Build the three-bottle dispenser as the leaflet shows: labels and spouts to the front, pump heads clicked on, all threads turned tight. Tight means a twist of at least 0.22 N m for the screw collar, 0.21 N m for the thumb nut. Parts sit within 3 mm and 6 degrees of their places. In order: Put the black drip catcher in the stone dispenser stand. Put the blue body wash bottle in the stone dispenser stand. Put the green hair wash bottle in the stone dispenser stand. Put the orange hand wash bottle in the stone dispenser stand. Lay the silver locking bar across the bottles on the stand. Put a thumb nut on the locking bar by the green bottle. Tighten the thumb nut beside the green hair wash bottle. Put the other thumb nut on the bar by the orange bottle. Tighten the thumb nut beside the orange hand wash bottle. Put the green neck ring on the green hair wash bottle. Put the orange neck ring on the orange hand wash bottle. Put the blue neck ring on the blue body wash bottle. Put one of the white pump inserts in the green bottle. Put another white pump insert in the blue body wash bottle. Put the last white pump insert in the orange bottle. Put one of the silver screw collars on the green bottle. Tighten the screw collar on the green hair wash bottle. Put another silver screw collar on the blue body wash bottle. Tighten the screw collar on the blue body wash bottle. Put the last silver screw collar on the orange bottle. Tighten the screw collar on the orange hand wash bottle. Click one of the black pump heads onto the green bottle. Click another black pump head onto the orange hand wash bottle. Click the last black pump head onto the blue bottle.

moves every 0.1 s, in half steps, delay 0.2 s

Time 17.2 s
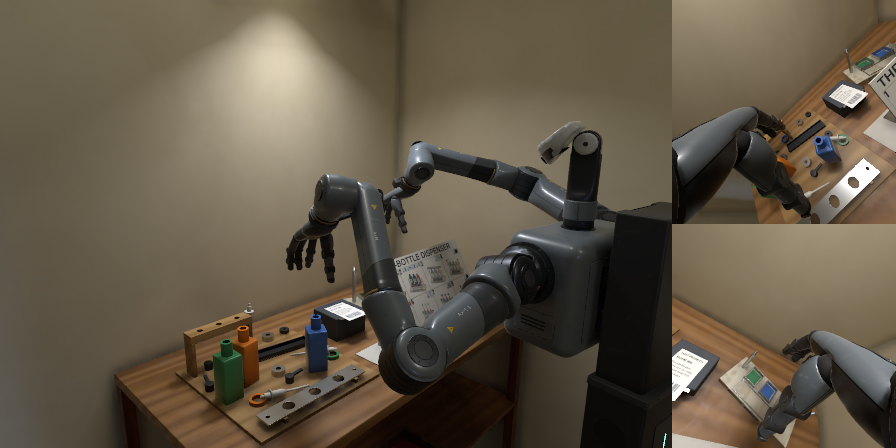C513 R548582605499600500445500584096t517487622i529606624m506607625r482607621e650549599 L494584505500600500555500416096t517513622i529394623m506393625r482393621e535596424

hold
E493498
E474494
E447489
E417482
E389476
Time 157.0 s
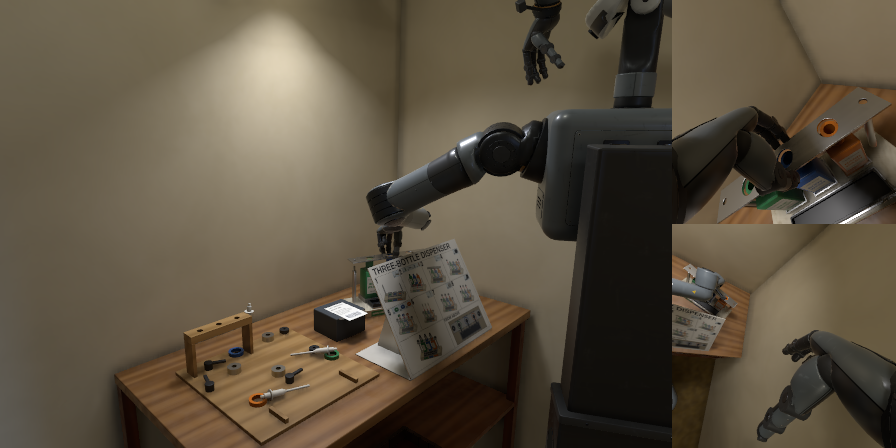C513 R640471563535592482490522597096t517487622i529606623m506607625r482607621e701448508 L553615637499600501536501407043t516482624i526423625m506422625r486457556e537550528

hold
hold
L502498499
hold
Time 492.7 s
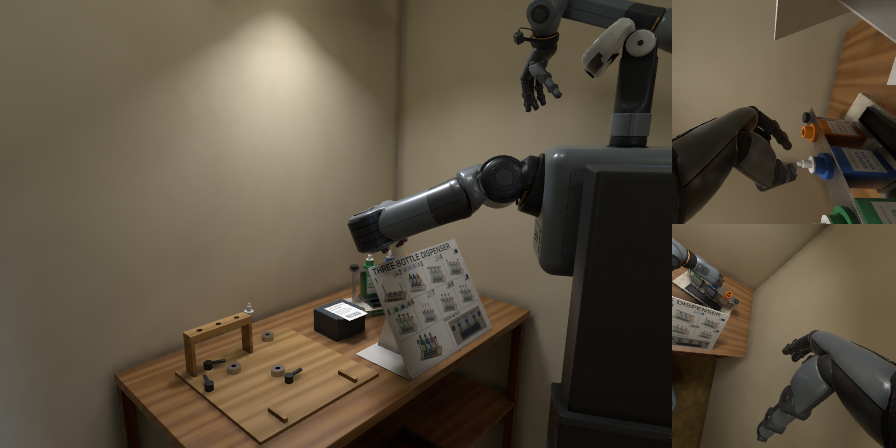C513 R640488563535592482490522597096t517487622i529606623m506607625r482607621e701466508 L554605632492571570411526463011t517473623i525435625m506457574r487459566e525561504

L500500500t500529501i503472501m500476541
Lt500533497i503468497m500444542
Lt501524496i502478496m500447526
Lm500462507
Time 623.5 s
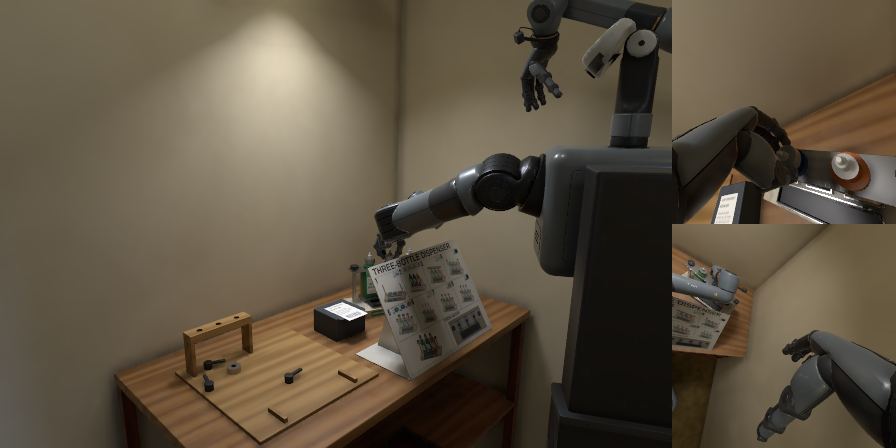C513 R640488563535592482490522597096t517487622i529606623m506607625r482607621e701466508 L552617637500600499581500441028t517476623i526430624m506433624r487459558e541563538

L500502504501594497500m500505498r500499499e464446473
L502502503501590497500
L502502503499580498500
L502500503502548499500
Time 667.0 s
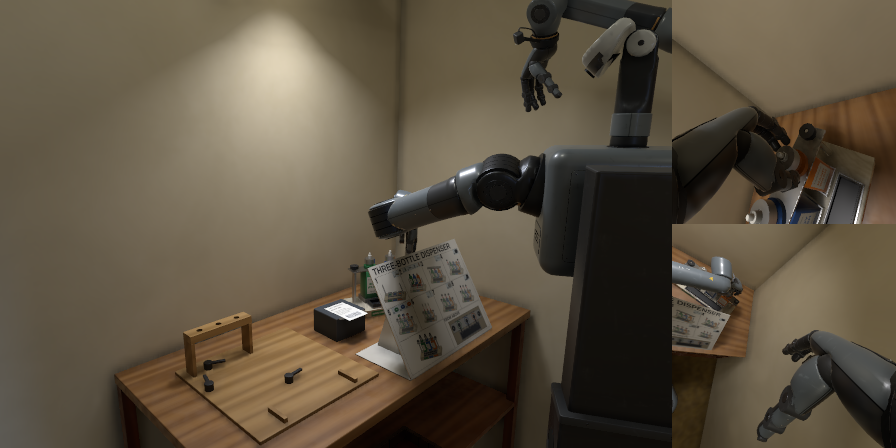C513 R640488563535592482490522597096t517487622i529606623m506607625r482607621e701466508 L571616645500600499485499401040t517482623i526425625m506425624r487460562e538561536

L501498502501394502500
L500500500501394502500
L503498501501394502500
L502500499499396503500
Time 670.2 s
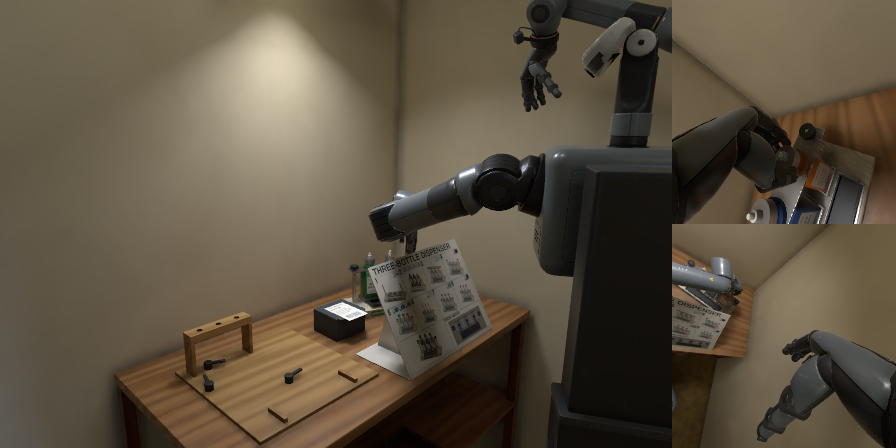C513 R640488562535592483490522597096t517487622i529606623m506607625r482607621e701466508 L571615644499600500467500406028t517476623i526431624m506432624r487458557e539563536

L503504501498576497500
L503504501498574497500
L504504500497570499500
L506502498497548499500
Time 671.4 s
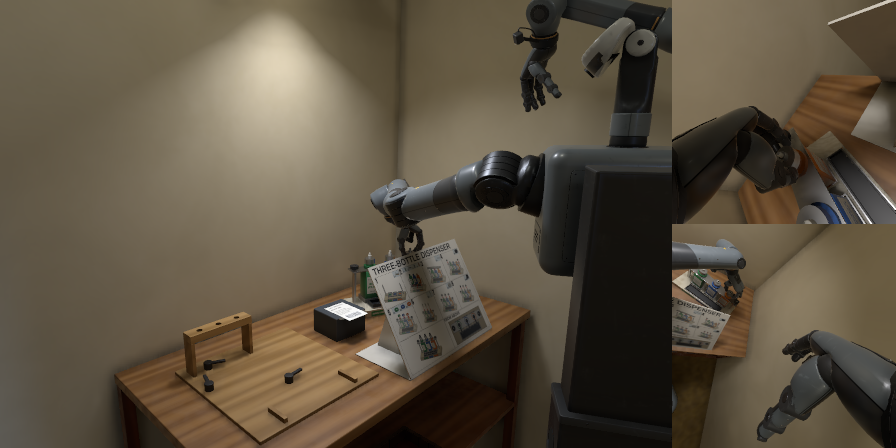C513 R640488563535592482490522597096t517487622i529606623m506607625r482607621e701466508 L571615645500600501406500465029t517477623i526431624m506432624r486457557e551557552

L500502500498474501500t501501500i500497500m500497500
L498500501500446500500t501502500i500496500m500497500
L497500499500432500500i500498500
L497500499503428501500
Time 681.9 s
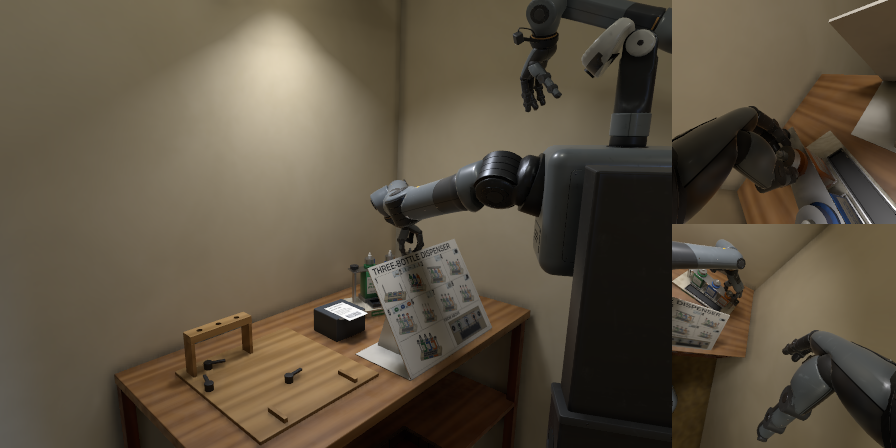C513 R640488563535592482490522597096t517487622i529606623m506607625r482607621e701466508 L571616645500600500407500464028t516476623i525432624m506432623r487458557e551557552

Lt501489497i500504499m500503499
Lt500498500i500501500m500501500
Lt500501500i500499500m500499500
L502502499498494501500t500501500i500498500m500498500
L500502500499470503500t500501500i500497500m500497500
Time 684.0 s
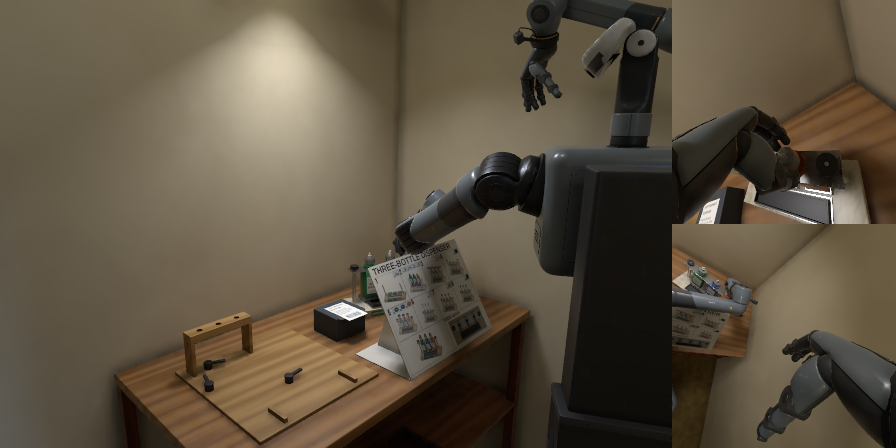C513 R640488563535592482490522597096t517487622i529606623m506607625r482607621e701466508 L571616645501600501586500448040t517481624i526425624m506425624r487460566e560574547

L502498496498480501500
L500500496498496501500
hold
Lt500497500i500502500m500503500
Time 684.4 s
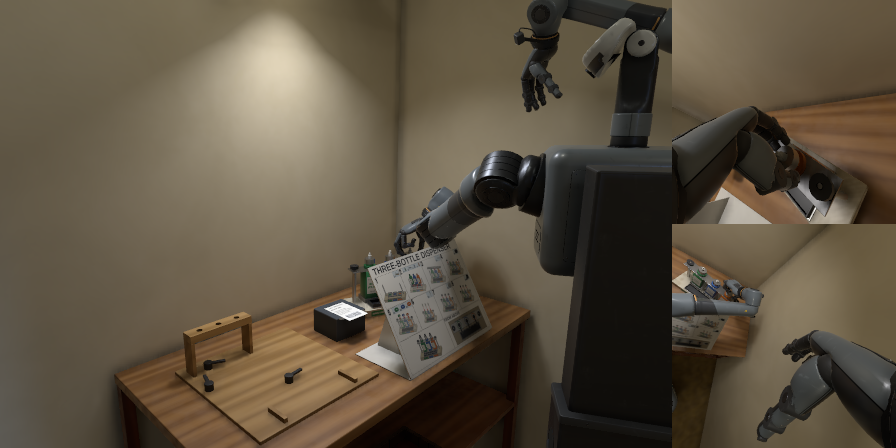C513 R641488563535592482490522597096t517487622i529606623m506607625r482607621e701466508 L571616645500600500600500491040t517481624i526425624m506425624r487460566e573572555

Lt500495500i500504500m500505500
Lt500495500i500504500m500505500
Lt500496500i500504500m500505500
Lt500496500i500504500m500501500
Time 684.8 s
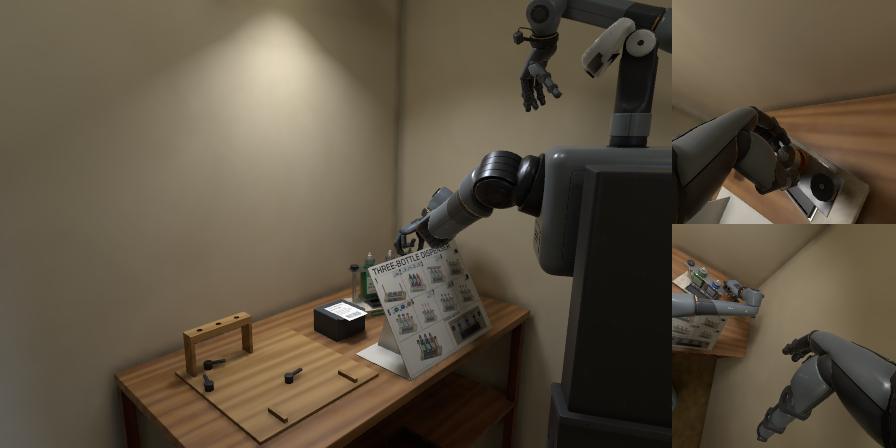C513 R640488563535592482490522597096t517487622i529606623m506607625r482607621e701466508 L571616645500600500600500491035t517479624i526427624m506428624r487460566e573572555

Lt500499500i500499500
Lt501493498i500502499m500504498r500500499
Lt501486497i500506499m500507498r500500497
L500500500500506500500t501482495i499509498m500509497
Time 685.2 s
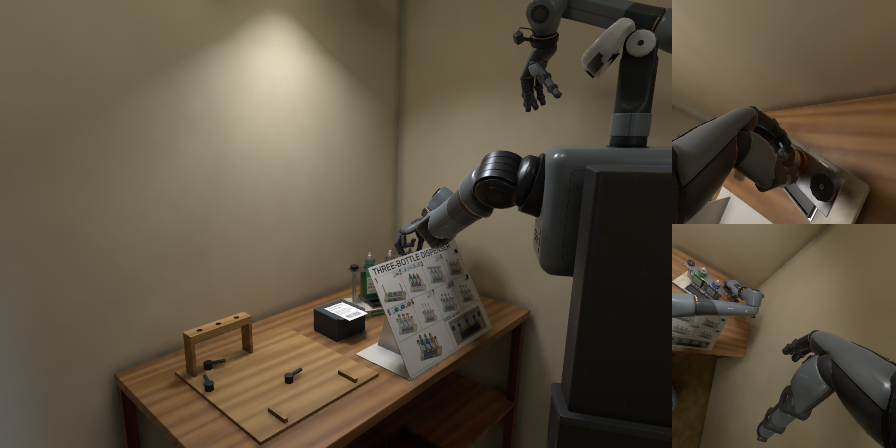C513 R640488563535592482490522597096t517487622i529606623m506607625r482607621e701466508 L571616645500600500600500491031t517476624i526429625m506430625r487460566e573572555

L499500503500542500500r500500497e452506477
L499500503500580500500i499509498m500510497r500500497
L498500501499596498500r500500497
L497502502499602498500t503483495r500500497
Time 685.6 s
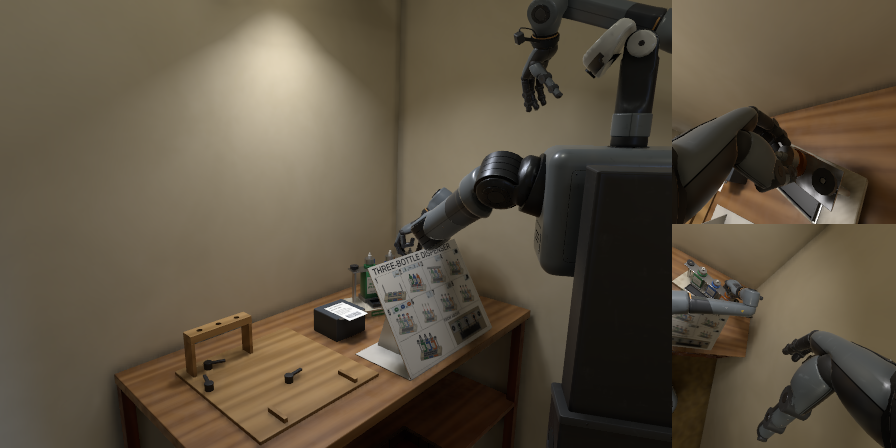C513 R641488563535592482490522597096t517487622i529606623m506607625r482607621e701466508 L571616645499600500595500470027t516474623i526431624m506430624r487460563e569573553

L499502503500600500500t503482495r500500497e416480447
L499502503500600500500
L499502503497600499500
L499504503499600498500i500506499m500507498r500499499
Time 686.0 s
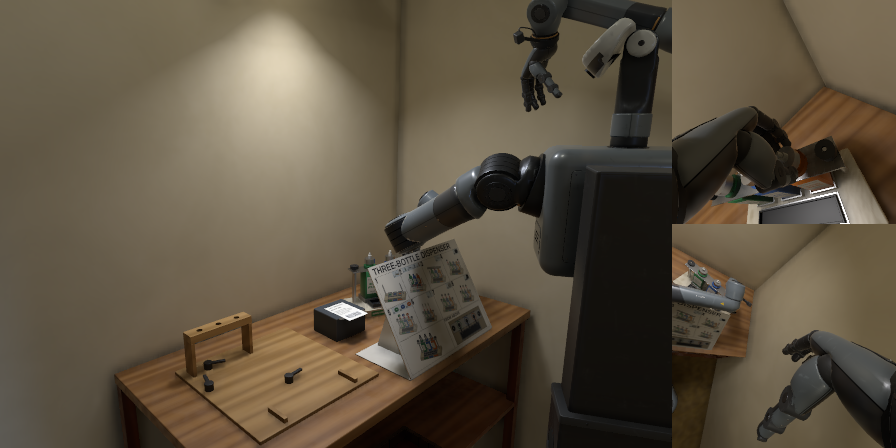C513 R640488562535592482490522597096t517487622i529606623m506607625r482607621e701466508 L571616645499600500549500413027t517476623i525432624m506432624r487460559e550572541

L499504503499596498500
L501504502499592498500
L501504502499586498500t501481495r500499499
L501504502499580498500
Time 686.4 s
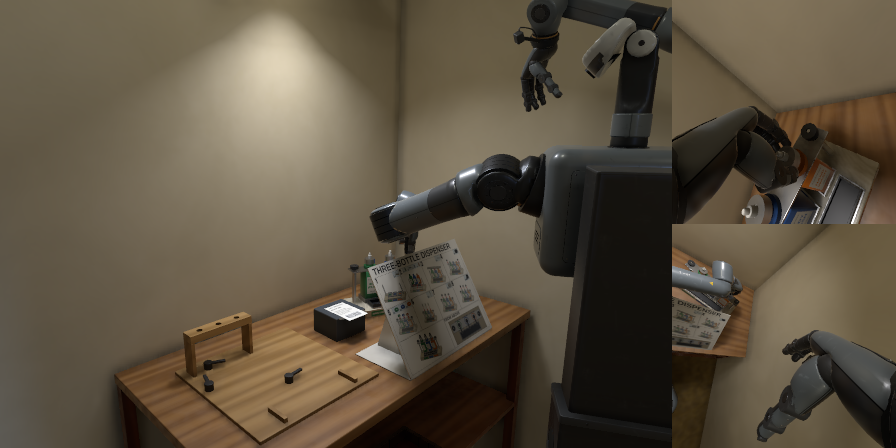C513 R640488562535592483490522597096t517487622i529606623m506607625r482607621e701466508 L571616644499600500478499402027t517476623i525432624m506432624r487459558e540564536

L501504502499576498500
L501504502497574499500
L503504501497572499500
L503504501499566498500
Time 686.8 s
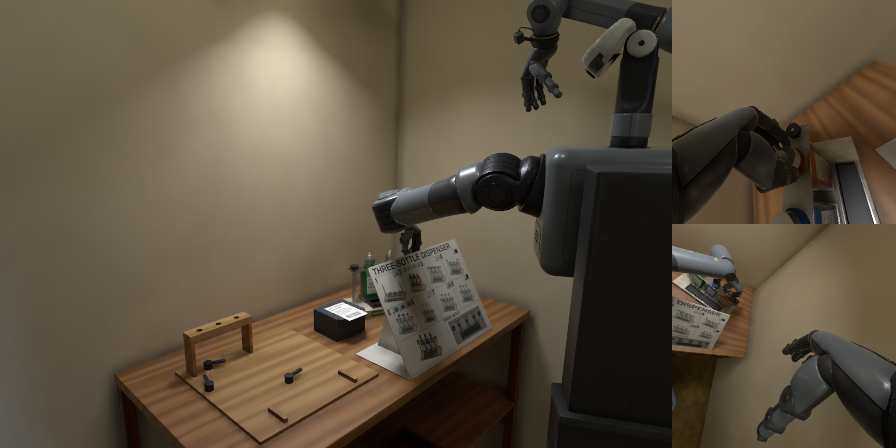C513 R640488562535592483490522597096t517487622i529606623m506607625r482607621e701466508 L571616645499600500427500432027t517476623i525432624m506432624r487458557e541559542

L504502500499544498500
hold
hold
hold
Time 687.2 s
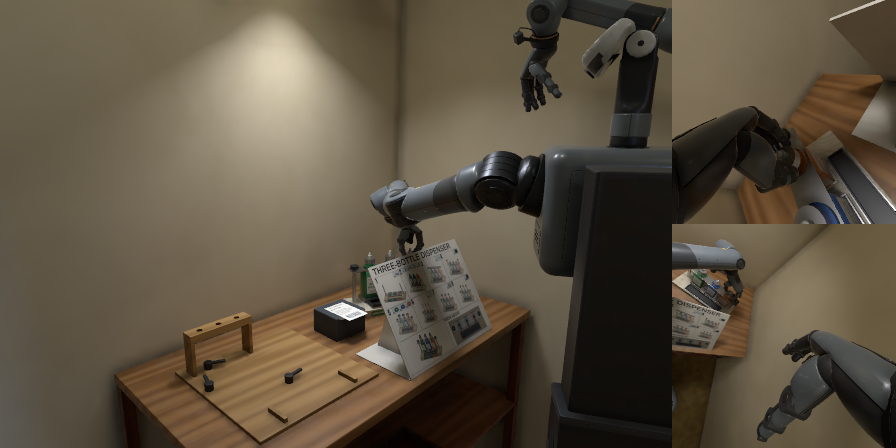C513 R640488563535592482490522597096t517487622i529606623m506607625r482607621e701466508 L570616645500600501407500464027t517476623i525432624m506432624r487458557e551557552

Lt500490498i500504499m500504499
Lt500499500i500501500m500501500
Lt500501500i500499500m500499500
L502502499500494500500t500501500i500498500m500498500
L500504500500472500500t500501500i500497500m500497500
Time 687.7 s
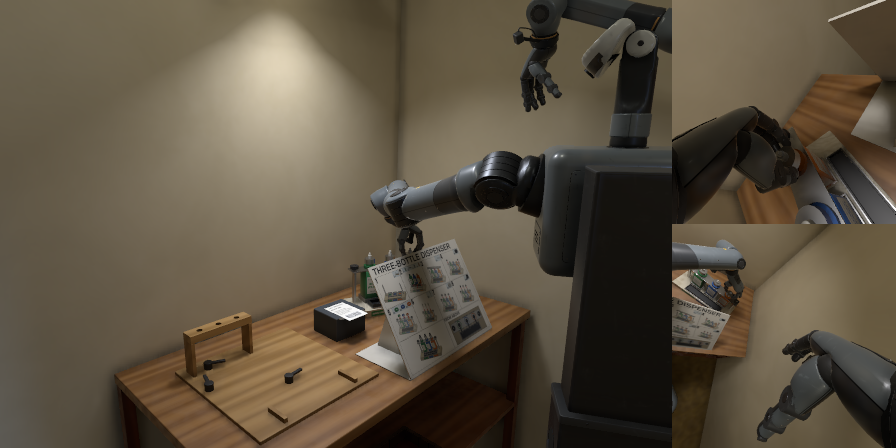C513 R640488563535592482490522597096t517487622i529606623m506607625r482607621e701466508 L571616645500600500407500464029t517477623i525432624m506432624r487458557e552557552

L498502501500448500500t501501500i500497500m500497500
L498500501500436500500t500503500i500496500m500495500r500501503
L500498500501432502500t500503500i500496500r500501505
L500498500503428501500t500502500m500497500r500501505
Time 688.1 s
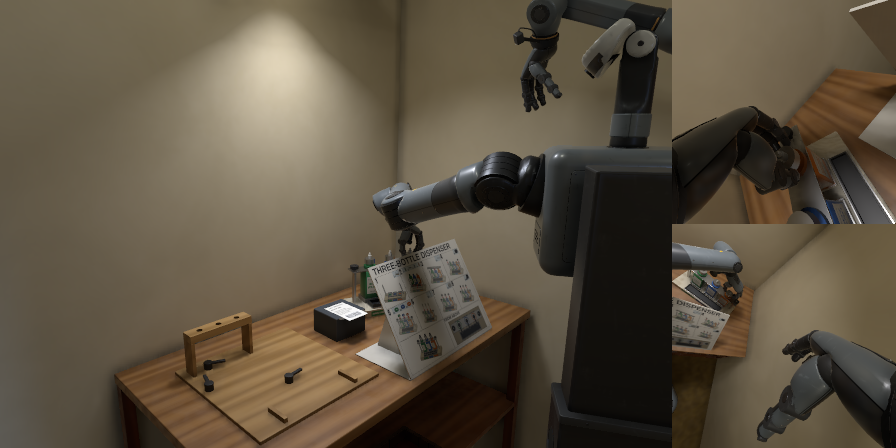C513 R640488563535592482490522597096t517487622i529606623m506607625r482607621e701466508 L571617645499600500416499446035t517480624i526429624m506429624r487458557e546559547

L500498500503428501500r500501506
L501500502502422499500r500501505
L502500503502418499500t500499500
L503502501503410501500
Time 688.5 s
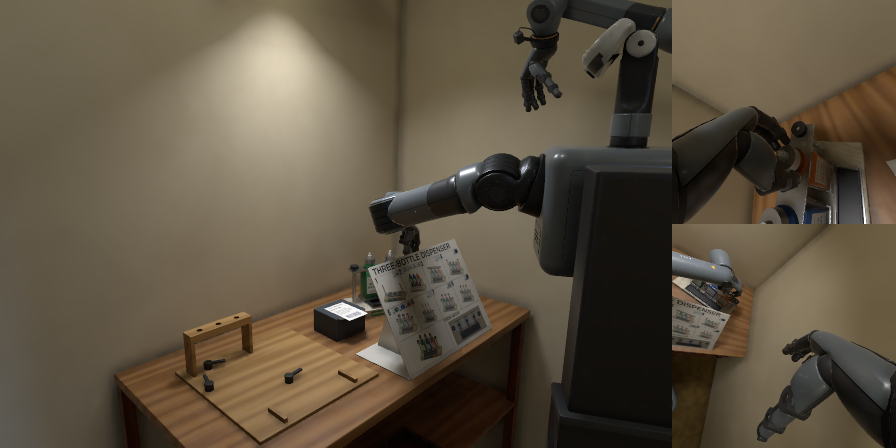C513 R640488563535592482490522597096t517487622i529606623m506607625r482607621e701466508 L571617645499600499455499411041t517482624i526425624m506425624r487460563e539559538

L501500502503404501500
L500500500503404501500
L500498500501404502500
L503498501501402502500
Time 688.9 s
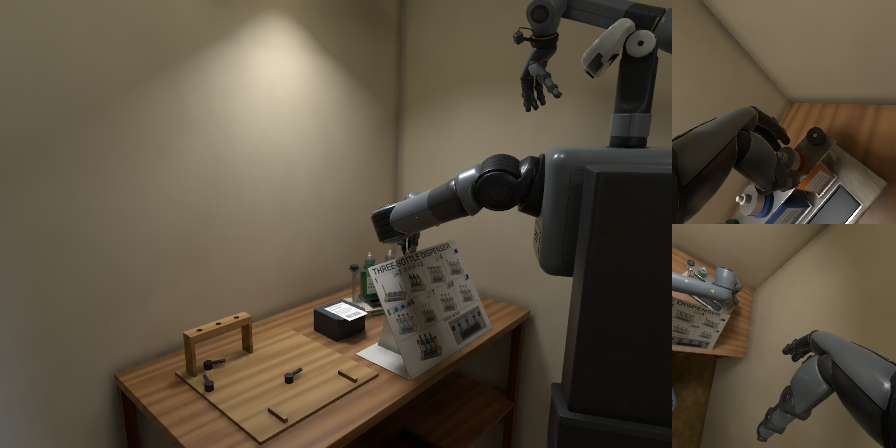C513 R640488563535592482490522597096t517487622i529606623m506607625r482607621e701466508 L571617645501600500520500402040t517482624i526425624m506425624r487460566e542566537

L503500501499402503500e581516555
L502500499498402501500
L501498497498408501500
L502498496498442501500
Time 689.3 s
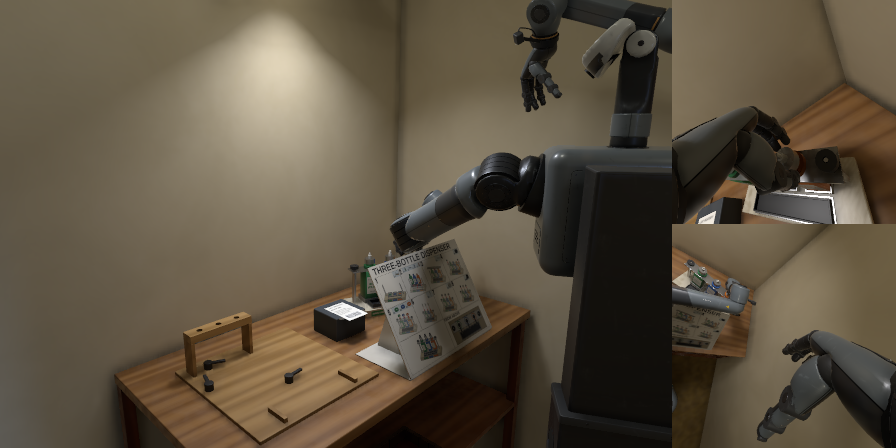C513 R640488563535592482490522597096t517487622i529606623m506607625r482607621e701466508 L571617645501600501580500440040t517481624i526425624m506425624r487460566e556572546

hold
hold
L498500497498500501500
Lt500497500i500502500m500503500
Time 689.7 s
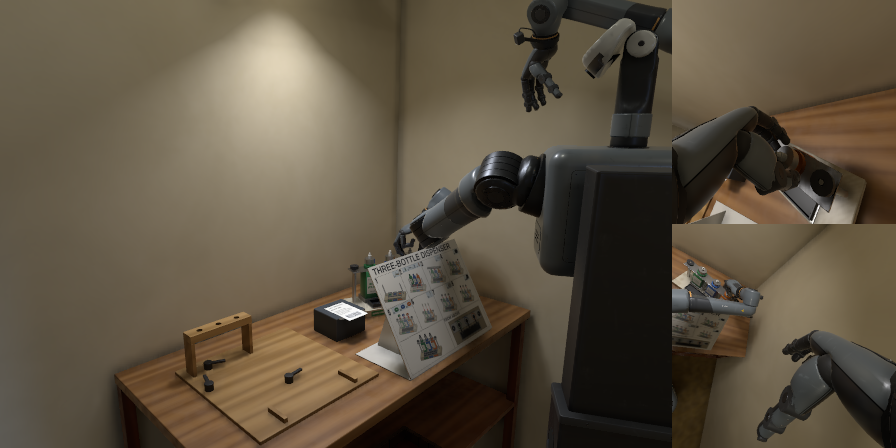C513 R641488563535592482490522597096t517487622i529606623m506607625r482607621e701466508 L571616646500600501598500480040t517481624i526425624m506425624r487460566e568572554

Lt500495500i500504500m500505500
Li500504500m500505500
Lt500496500i500504500m500505500
Lt500496500i500504500m500501500
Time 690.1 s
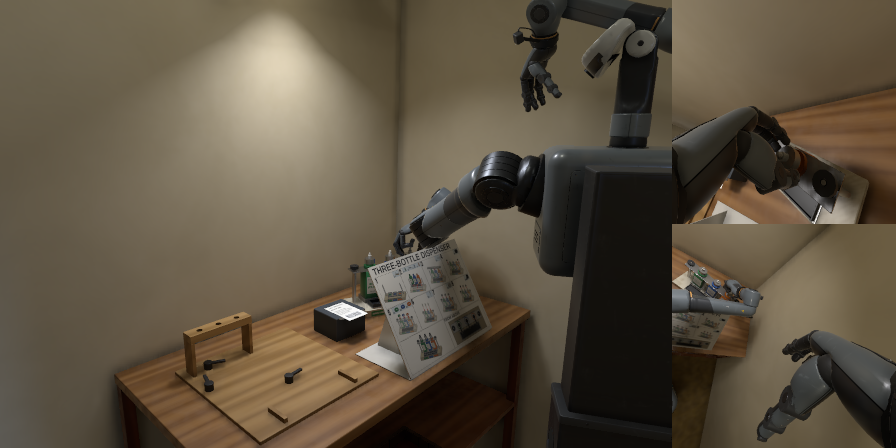C513 R640488563535592482490522597096t517487622i529606623m506607625r482607621e701466508 L571617645500600500598500480035t517479624i526427624m506428624r487460566e568572554

Lt499500500i500499500
Lt501487497i500505499m500507498r500500499
Lt502476492i499511497m500512495r500500497
L501500502500506500500t502478494m500511496
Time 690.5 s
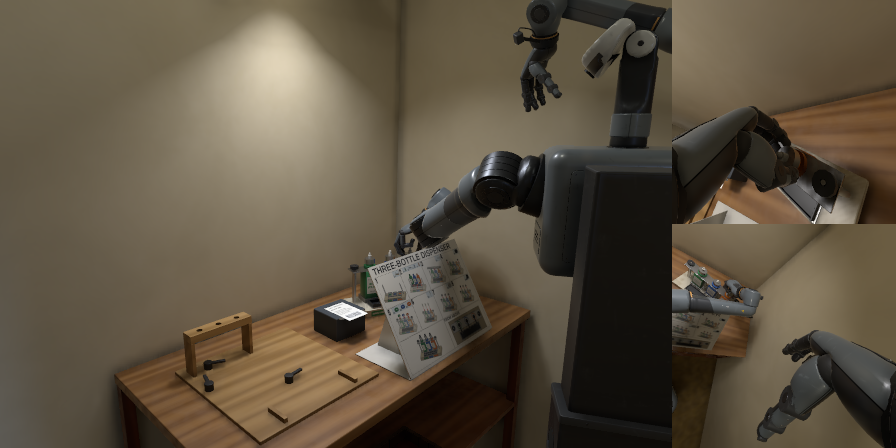C513 R640488563535592482490522597096t517487622i529606623m506607625r482607621e701466508 L571617645500600500598500480031t517477624i526429625m506429625r487460566e568572554

L499500503500544500500t502476492i499512497m500512495r500500497
L498500501500586500500t502475492m500514495r500500497e415500450
L498500501500604500500t504471490i499513497m500515495r500500497
L497502502499608498500t505468488i499514496m500517494r500500497
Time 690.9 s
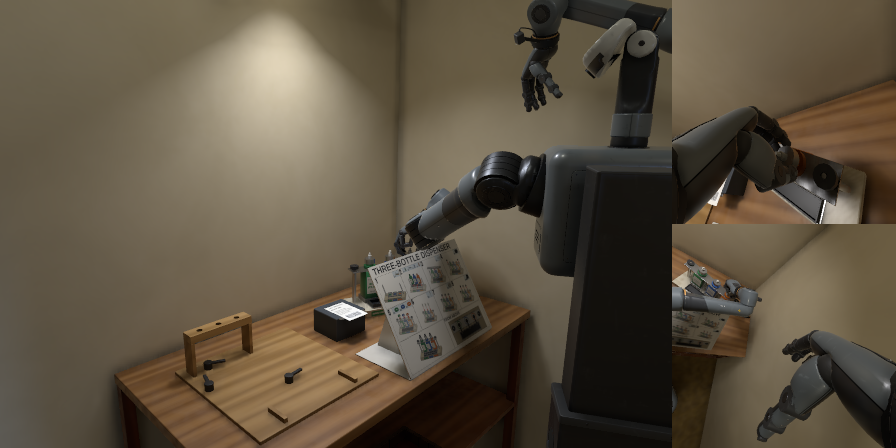C513 R641488563535592482490522597096t517487622i529606623m506607625r482607621e701466508 L571617645500600500591500459027t516474623i526431624m506430624r487460563e565572551

L498502504499610498500t505465486i499515495m500517493r500500497
L499502503500602500500t502465486m500516494r500499498e435462461
L500502504502566499500m500514494r500499498
L500502504
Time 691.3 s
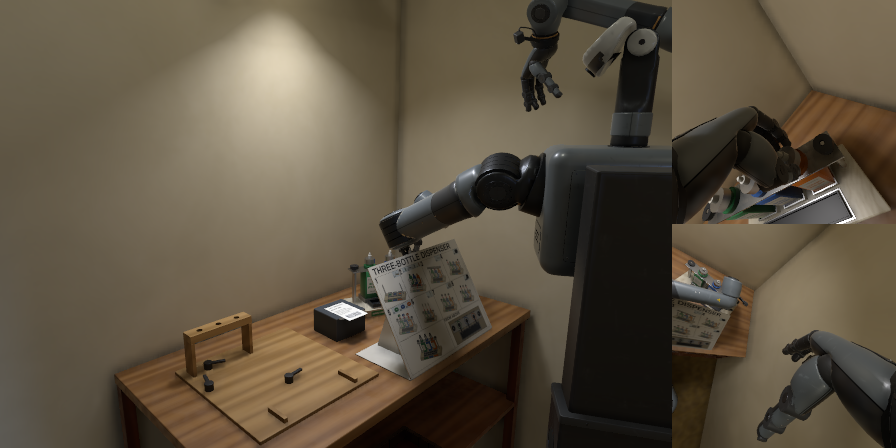C513 R640488562535592483490522597096t517487622i529606623m506607625r482607621e701466508 L571616645499600499534500406026t522475623i525432624m506433624r487460559e546569539

L500502504500506500500t495466486i499514496m500514494r500499499
hold
Lt493466486r500498499
Lt494474491i499510497m500511496
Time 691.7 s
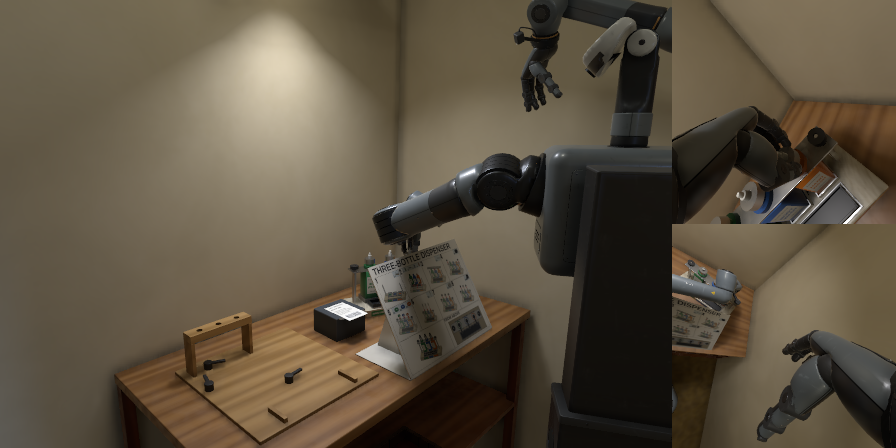C513 R640488562535592482490522597096t517487622i529606623m506607625r482607621e701466508 L571616645499600500516500401025t524474623i525433624m506433624r487459557e541565537

L500500504502498499500t498491498i500503499m500504499r500501500
L500500504502494499500t501500500i500499500m500499500
L499500503500494500500t500501500i500499500
L499500503500494500500t500501500i500498500m500498500
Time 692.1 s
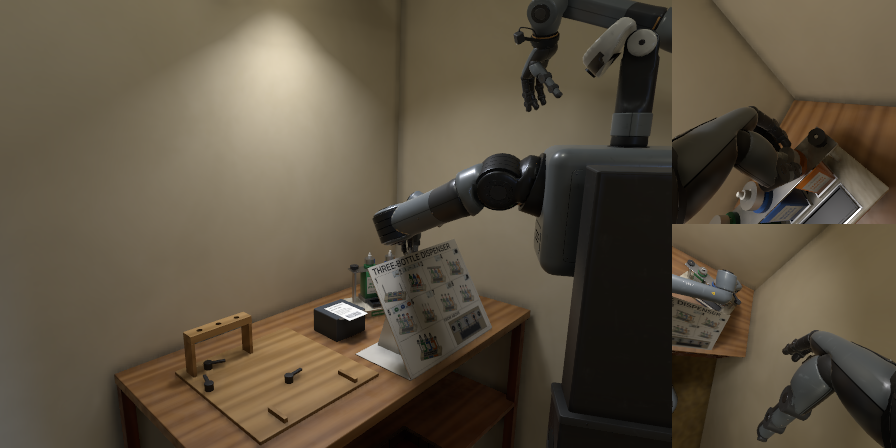C513 R640488563535592482490522597096t517487622i529606623m506607625r482607621e701466508 L571616645500600500518500402026t524475623i525432624m506433624r487458557e541565537

L501500502500494500500t500501500i500497500m500498500
L500498500500496500500t499505499i501494500m500494500r500500502
L498486501500498500500t496508500i501492501m500493501r500501505
L497472499t494506500i500495501m500494500r500500507
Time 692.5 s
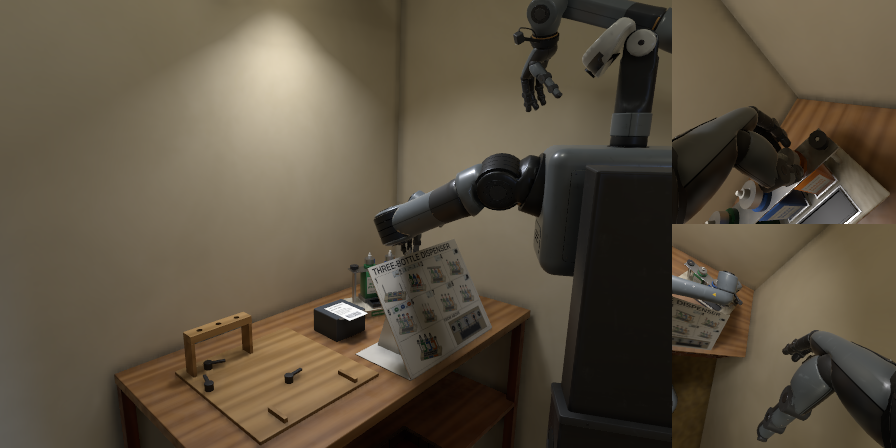C513 R641488563535592482490522597096t517487622i529606623m506607625r482607621e701466508 L571616645500600500523500403032t524478624i526430624m506430624r487459557e542566537

L499460498t495502500r500501506
L501456497t497500500i500499500r500500505
L502458499m500499500
L500470500t499500500
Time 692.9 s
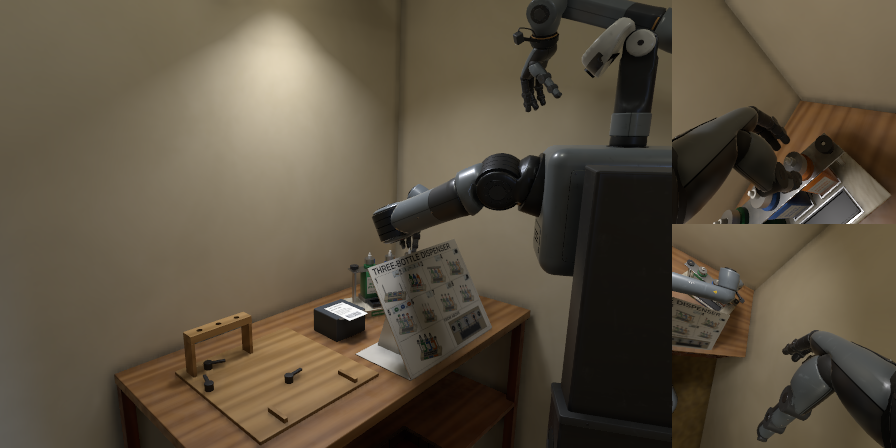C513 R640488563535592482490522597096t517487622i529606623m506607625r482607621e701466508 L571610645500600500523500403045t518484623i526423625m506423624r487460564e541564538

L501484502
hold
hold
hold
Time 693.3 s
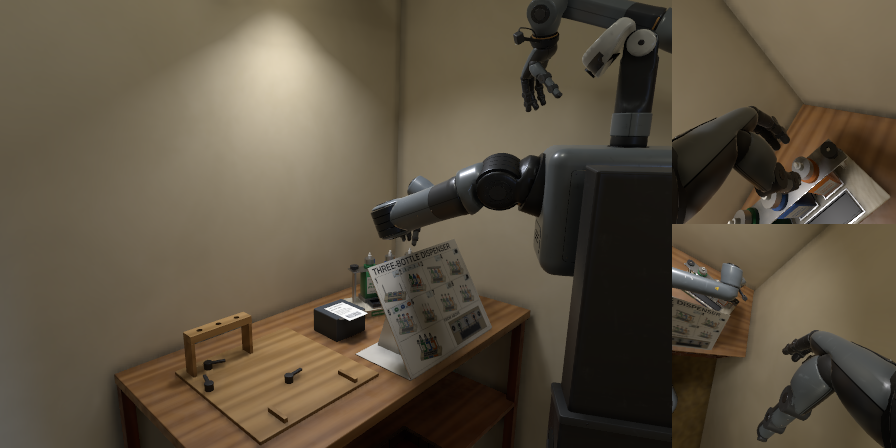C513 R640488563535592482490522597096t517487622i529606623m506607625r482607621e701466508 L571604645500600500523500403045t517484623i526423624m506422624r487460566e540562538

L502500499
Le508516497
L502500499e519538497
L502502499e528546496
Le533546495
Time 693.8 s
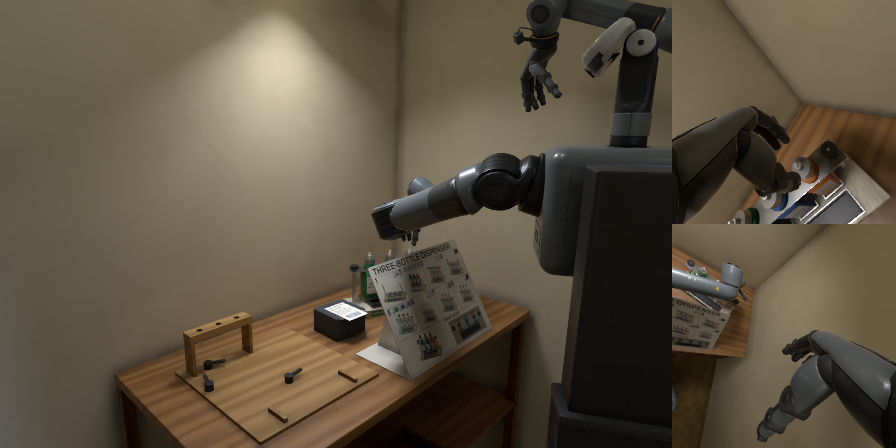C513 R640488563535592482490522597096t517487622i529606623m506607625r482607621e701466508 L571604645500600500523500403045t517484623i526423624m506422624r487460566e541563538

Le525532498
hold
hold
L499494498t500499500
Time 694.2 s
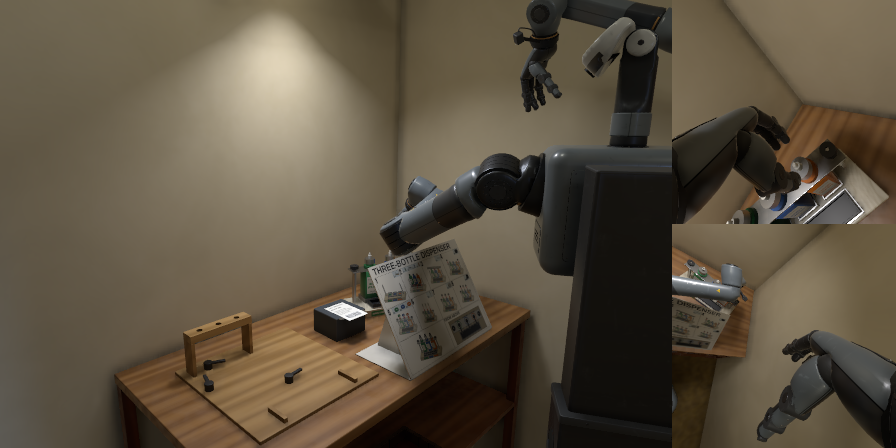C513 R640488563535592482490522597096t517487622i529606623m506607625r482607621e701466508 L571605645500600500523500403045t517484623i526423624m506422624r487460566e547572537

L499466498
L499434498t500490499i500504500m500504500r500500499
L497408492t500498500i500502500m500502500r500500501
L488398482499500498500t500494500i500503500m500503500r500501500
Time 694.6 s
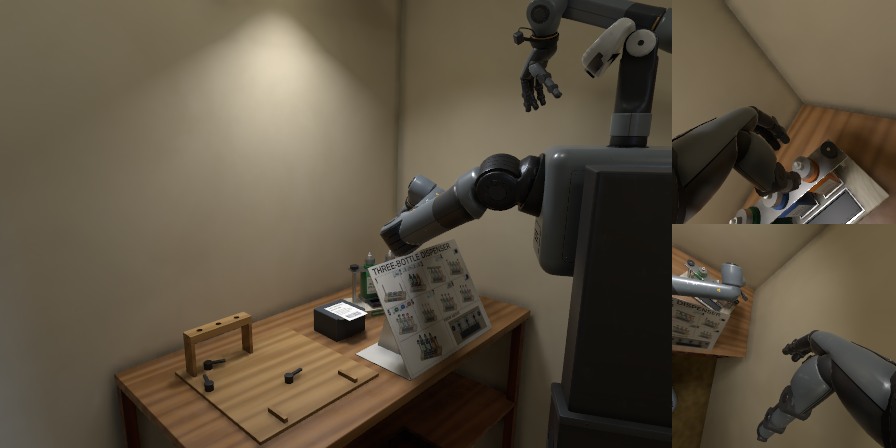C513 R640488563535592482490522597096t517487622i529606623m506607625r482607621e701466508 L571602645499600500524500403045t517484623i526423624m506422624r487460566e547572538

L473408462t501482496i499509498m500509498r500500498
L459426443t500498500i500502500m500502500r500500499
L445454426t499506501i500498501m500499501r500500501
L439482416t499511502
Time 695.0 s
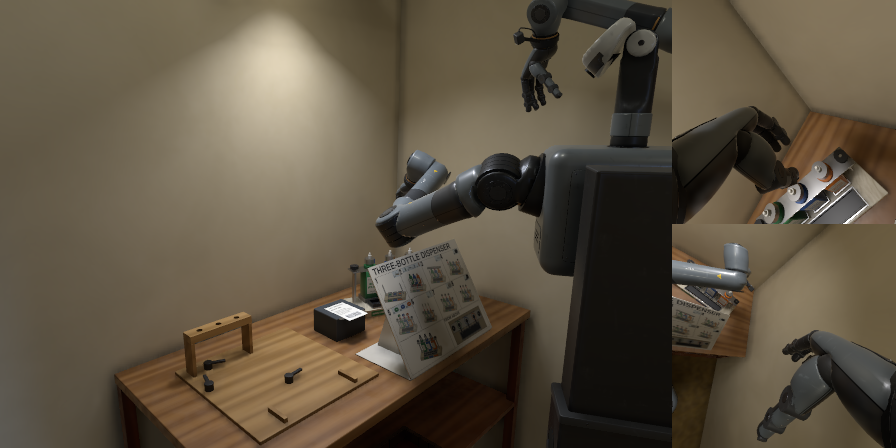C513 R641488563535592482490522597096t517487622i529606623m506607625r482607621e701466508 L568581641500600500523500403029t517474623i526428624m506428624r487460566e543566538

L436506413
L436520413
L439532413
L440536415
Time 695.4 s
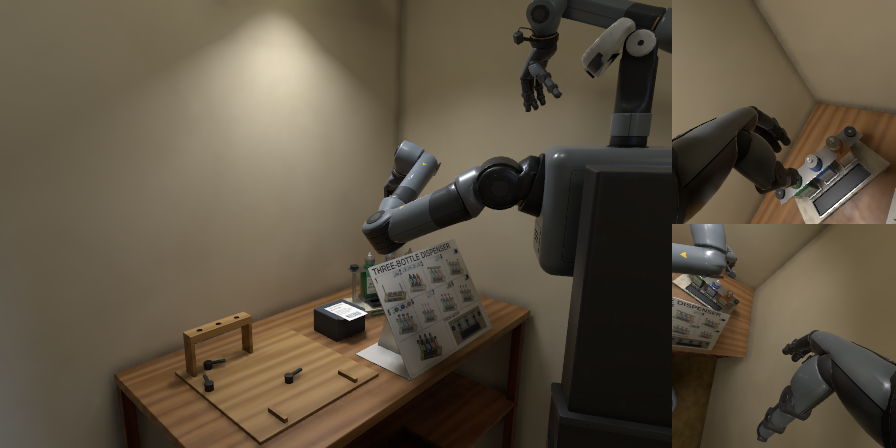C513 R640488563535592482490522597096t517487622i529606623m506607625r482607621e701466508 L555576624500600501523501403036t517479624i526426625m506427625r487460567e534567523

L440540415
L440542415497498499500
L440540415497490499500
L440540415498484501500
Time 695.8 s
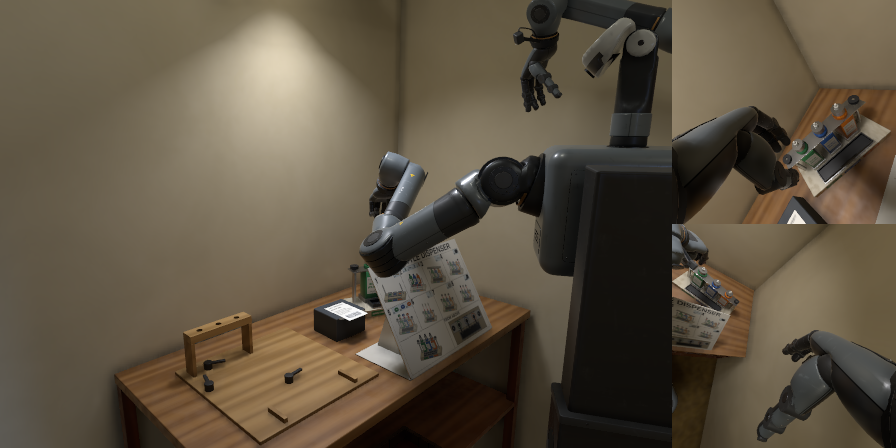C513 R640488563535592482490523597096t517487622i529606623m506607625r482607621e701466508 L542583605500600501523501403037t517480624i526426625m506427625r487460567e532575501

L441540416498482501500
L441540416497480499500
L441540416499480498500
L442538418500480500500e534502421
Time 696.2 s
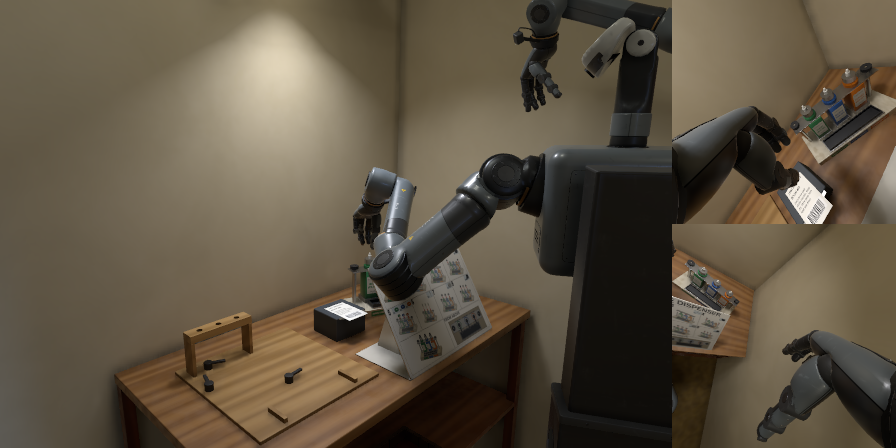C513 R640488563535592482490522597096t517487622i529606623m506607625r482607621e701466508 L529591586500600501533501406037t517480624i526426625m506427625r487460567e537579481

L441540416498480501500
L441540416498480501500
L442538418500480500500
L444538417500480500500
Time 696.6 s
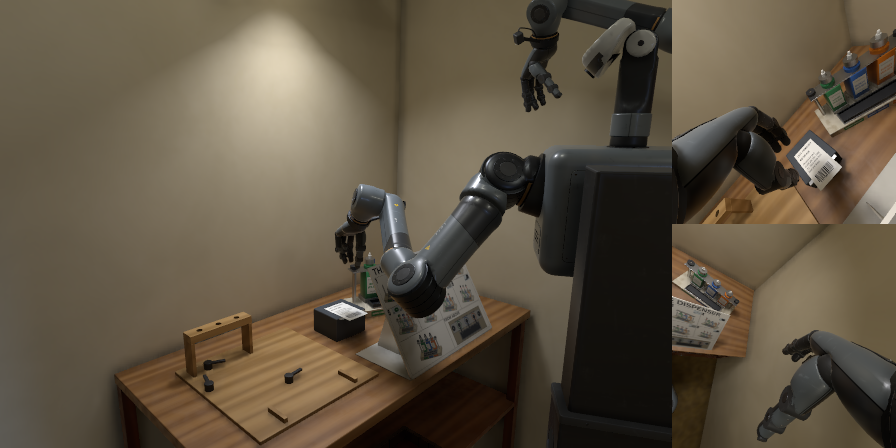C513 R640488563535592482490522597096t517487622i529606623m506607625r482607621e701466508 L516599568500600500547500412037t517480624i526426625m506427625r487460567e545580463

L443540415498480501500
L441540416497480499500
L441540416499480498500
L442540418500480500500
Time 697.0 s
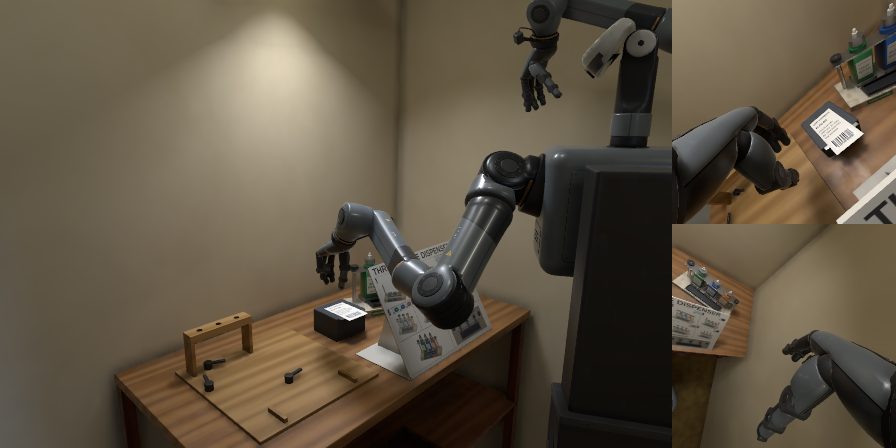C513 R640488563535592482490522597096t517487622i529606623m506607625r482607621e701466508 L503608550500600500560501420037t517480624i526426625m506427625r487460567e555580451

L445544419498480501500
L445546419500480500500
L447552422500480500500
L448558427498480501500
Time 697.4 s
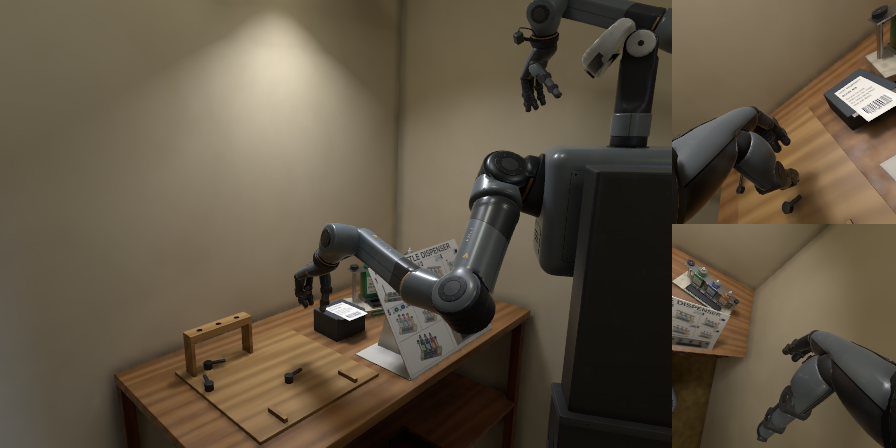C513 R640488563535592482490522597096t517487622i529606623m506607625r482607621e701466508 L489617532500600500572500430037t517480624i526426625m506427625r487460567e562579445

L454570437498480501500
L466576451500482500500
L483572473500486500500
L497560492499490503500
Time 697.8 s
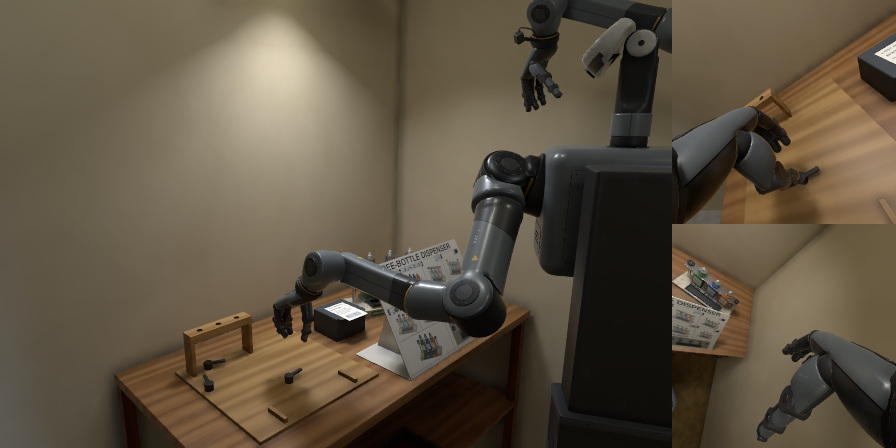C513 R640488563535592482490522597096t517487622i529606623m506607625r482607621e701466508 L478630515500600500581500442037t517480624i526426625m506427625r487460567e566581444

L503534501
hold
L500498500500500500500
L500498500
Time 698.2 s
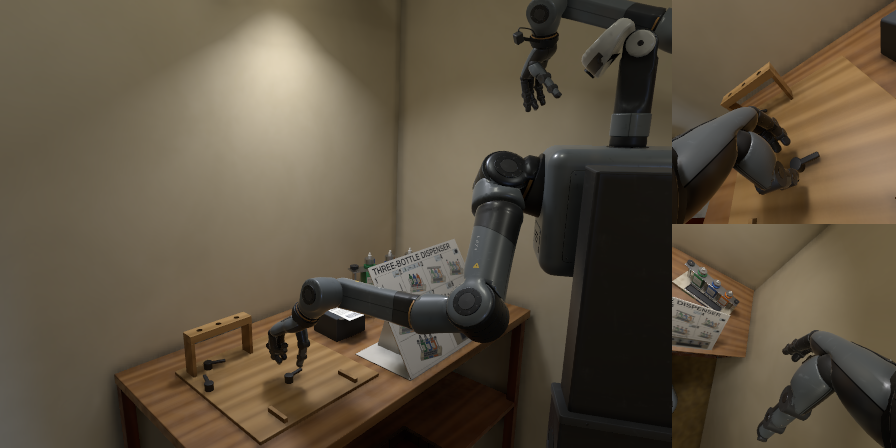C513 R640488563535592482490522597096t517487622i529606623m506607625r482607621e701466508 L475642512500600500586500449037t517480624i526426625m506427625r487460567e569585447

hold
L498504501
L496520498
L493538497500498500500
